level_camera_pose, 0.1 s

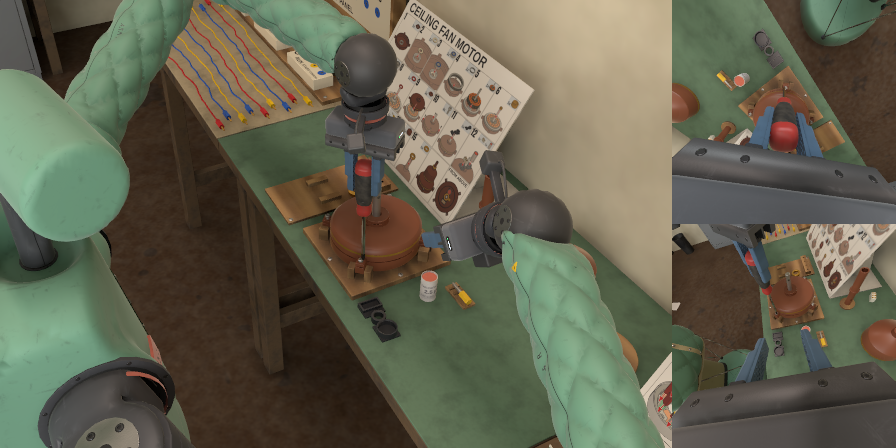R 152 718 824, -34 64 69, 90 0 44, 46. L 41 747 975, 1 100 -1, -92 1 40, 29. Camera 963, 0 65 76, 100 1 0
R538680456466564569590500544046 L510687494501600499408501540029

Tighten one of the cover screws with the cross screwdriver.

L510686494501600500401501489000
